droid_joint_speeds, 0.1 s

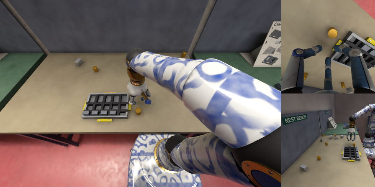R joints -17 -12 16 125 3 63 -58, 302 169 954, 5 3 -100, 1 100 3, 37, tips 0 -27 146, 23 13 147, -23 13 147. Torso joints 402. Base. Head 0 55. Camera 12 151 1416, 57 0 -82, 0 -100 0

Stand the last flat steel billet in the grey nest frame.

[0.20, 0.49, -0.25, -0.52, -0.19, 0.00, -0.32, 0.74, 0.000, 0.000, 0.000, 0.000, 0.000, 0.000, 0.000, 0.000, 0.000, 0.000, 0.000, 0.000, 0.00, 0.00, 0.00]
